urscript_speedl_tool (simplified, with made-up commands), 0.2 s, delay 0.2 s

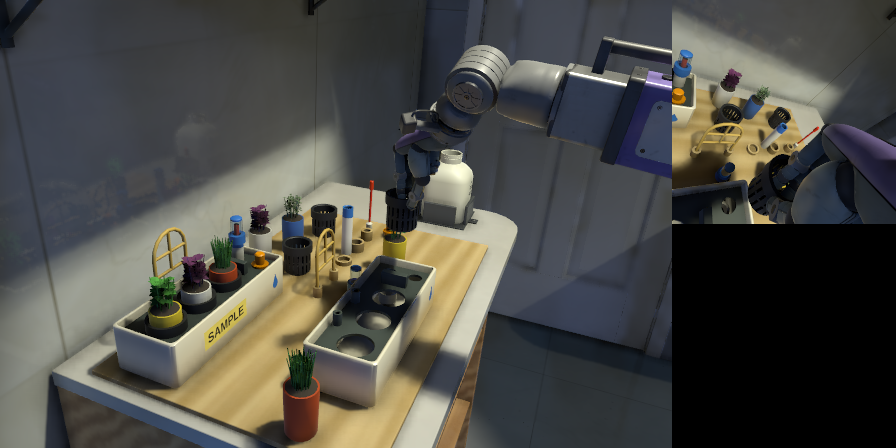R 123 315 807, 0 100 1, -38 -1 92, 3, tips 15 39 122, 23 58 122, 6 55 123, -8 28 65, -16 31 57. Camera 519, 1 41 91, 100 -3 0

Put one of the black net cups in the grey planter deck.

speedl(in_tool([0.082, -0.130, 0.123, -0.03, 0.01, 0.22]), a=5)
rq_move(255)
set_thumb([0.000, 0.000, 0.000])
set_index([0.000, 0.000, 0.000])
set_middle([0.000, 0.000, 0.000])
set_ring([0.000, 0.000, 0.000])
set_little([0.000, 0.000, 0.000])
